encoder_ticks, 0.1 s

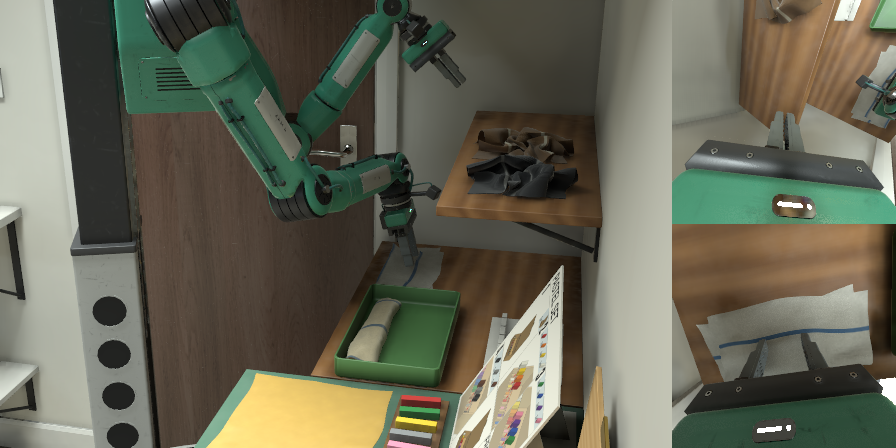R joints 26 -10 -56 62 2 -81 77, 527 106 838, 23 -10 -97, -37 -93 0, 49. L joints 27 -4 -10 118 8 -103 -93, 626 123 1233, 63 -25 -74, -70 23 -68, 4. Torso joints 882. Base. Camera 113 -1744 1629, 12 93 -35, 99 -13 -1
2344,1938,1410,2751,2068,1125,2922,49,2355,2003,1936,3393,2141,877,988,4,882,0,0,2048

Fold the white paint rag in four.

2341,1936,1410,2730,2065,1147,2923,49,2355,2003,1937,3393,2141,877,988,7,882,0,0,2048
